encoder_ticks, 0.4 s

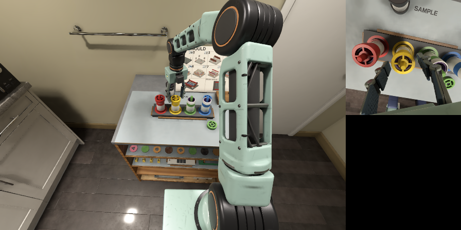R joints 1 40 22 85 -16 58 -1, 578 130 143, 0 0 -100, 43 -90 0, 68. Torso joints 394. Base. Camera -3 136 685, 64 1 -77, 2 -100 0
2060,2508,2294,3014,1861,2703,2040,68,394,0,0,2048

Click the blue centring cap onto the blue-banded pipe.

2110,2494,2311,2930,1871,2806,1920,68,394,0,0,2048
